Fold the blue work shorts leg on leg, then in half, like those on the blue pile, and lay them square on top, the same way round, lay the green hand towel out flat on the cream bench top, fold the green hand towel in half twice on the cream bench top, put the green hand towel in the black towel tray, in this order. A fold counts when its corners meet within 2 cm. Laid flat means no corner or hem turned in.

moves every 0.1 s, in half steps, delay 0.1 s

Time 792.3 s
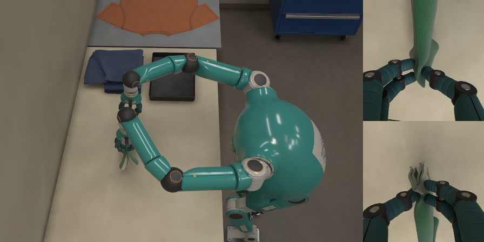C554 R443868524489599501599511500003t500487644i512508646m488507645e509830563 L443868476491600501600509500006t500505644i512481645m488483647e493834421

hold
hold
hold
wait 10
R502502501501500503500 L500502500500500504500
R502504501500500504500 L500506500499500506500
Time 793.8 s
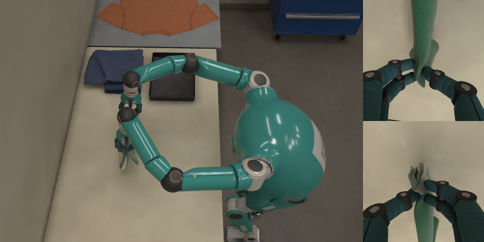C554 R443868524489599501599511500003t500487644i512508646m488507645e509830563 L443868476491600501600509500006t500505644i512481645m488483647e493834421

R499508502500500509500 L498508499500500509500
R500512500500500511500 L498510499501500512500
R500516500499500513500 L500514500501500513500
R502518501500500515500 L502516501500500515500
R502520501500500515500 L502518501500500515500
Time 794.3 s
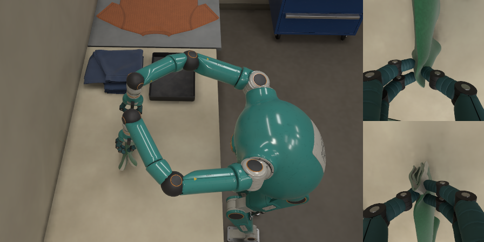C554 R443870524481598501598519500003t500487644i512508646m488507645e510831569 L443871476481598501598519500006t500505643i512480646m488483647e493836417

R503520499500500515500 L502520501499500517500
R504520500500500515500 L503520499499500517500
R506520501499500517500 L505522498502500516500
R512522499498500514500 L512522499502500516500
R518524499498500514500 L517522501500500515500
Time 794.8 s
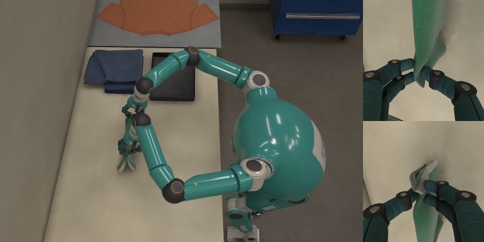C554 R443875524468595501595532500003t500486644i512507646m488507645e512834578 L443875476468595500595532500006t500504643i512480646m488483647e495839411

R522522501500500515500 L522522501501500513500
R522520501501500513500 L522520499501500513500
R522520499501500513500 L522520499501500513500
R524518500501500512500e513500525 L522518499501500512500
R524516500500500511500e512500523 L524516500500500511500
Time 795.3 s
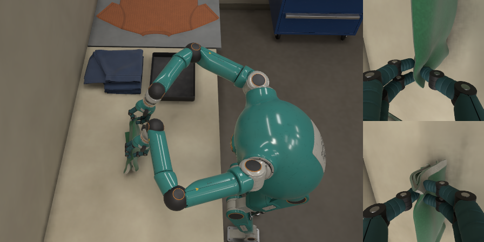C554 R449882524454589501589546499003t500486644i512507646m488506645e515836587 L448882476453589500589547500006t500504643i512480646m488483647e496842405

R524514500500500511500e509504519 L527516499500500511500
R526516501500500509500e509506519 L527514499500498511500
R526512501500500509500e510500518 L525510498500498511500
R524510500500500509500 L524510500500500509500
R522506501500500509500 L522508499501500507500
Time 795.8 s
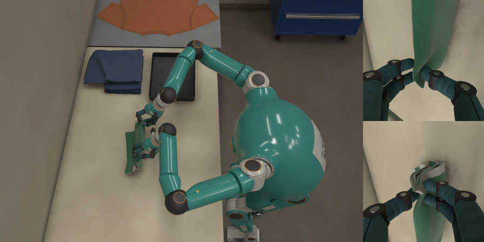C554 R455886524445584501584555499003t500486644i512507646m488506645e518837592 L455886476444583500583556500005t500503642i512479646m488482647e497843402

R517506501 L516506498500500504500
R511502500501500503500 L511504500501500503500
hold
L501500498499500502500
R500500500
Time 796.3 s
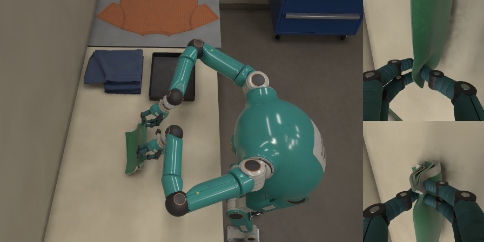C554 R459887524441581501581559500003t500486644i512507646m488506645e519837594 L459887476441581501581559500005t500503642i512479646m488482647e497844401

hold
hold
B499500500
B491499500
B479497500
B472496500
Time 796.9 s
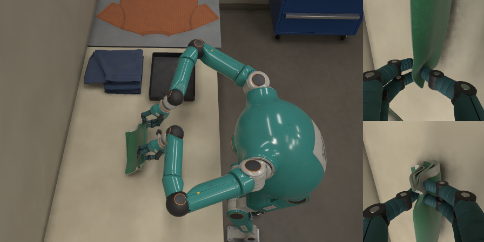C554 R461887524442581501581558500003t500486644i512507646m488506645e520837593 L460888476441581500581559500005t500503642i512479646m488482647e499844401

B476497500
B488498500
hold
hold
hold
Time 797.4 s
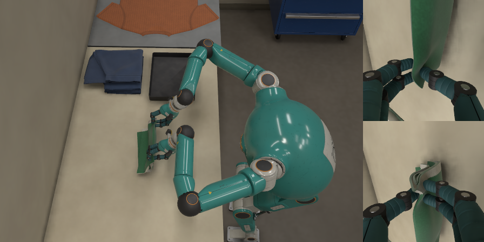C554 R470887524441581501581559500003t500486644i512507646m488506645e529837594 L469887476441581500581559500005t500503642i512479646m488482647e508844402

hold
hold
hold
L500500500
hold
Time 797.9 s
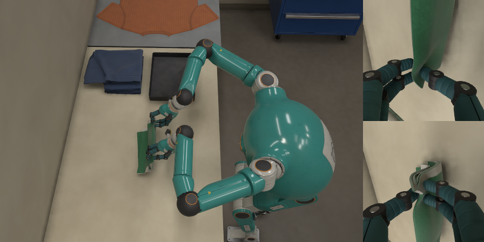C554 R470887524441581501581559500003t500486644i512507646m488506645e529837594 L469887476441581500581559500005t500503642i512479646m488482647e508844402

hold
R500500500
hold
R504502500 L504502500
R509506500501500503500 L509506500501500503500
R515510500500500504500 L515510500500500504500
R518512499499500506500 L518512499500500504500
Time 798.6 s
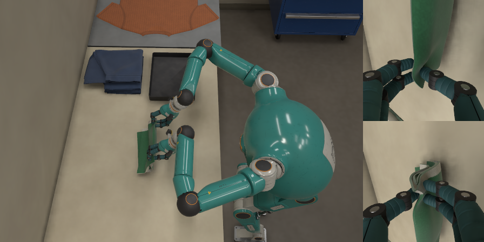C554 R471887524441580501580559500003t500486644i512507646m488506645e529837594 L470888476440580500580560500005t500503642i512479646m488482647e508844401

R522516501499500506500 L522514501499500506500
R524518500499500506500 L524516500501500507500
R524520500499500508500 L526518501501500507500
R524520500499500508500 L524520500499500508500
R524522500501500507500 L524520500499500508500
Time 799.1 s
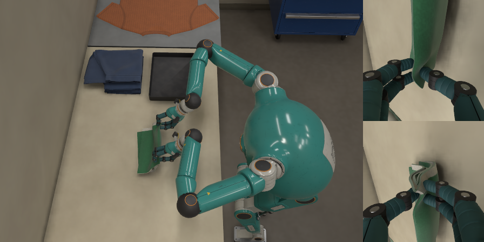C554 R476892524435576500576565499003t500486644i512507646m488506645e530840596 L476892476436577501577564500005t500503642i512479646m488482647e508847401

R522522499501500507500 L522522499501500507500
R522522499499500506500 L522524499501500507500
R522522499499500506500 L522522499499500506500
R522522501499500506500 L522522501499500506500
R520524500500500504500e497510497 L520524500500498504500t500488494
